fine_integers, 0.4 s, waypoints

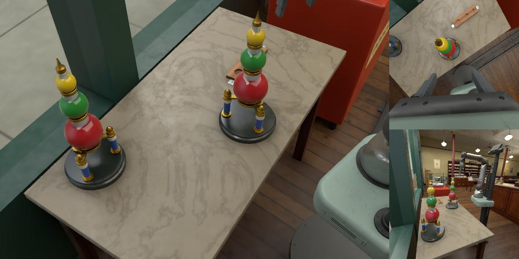R 387 61 500, 17 -5 -98, -27 -96 0, 80. Base. Camera -106 814 1085, 49 -41 -77, -67 -74 -3
38652,6097,50026,30757,-4151,2704,7976,0,0,0

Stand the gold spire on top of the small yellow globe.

done
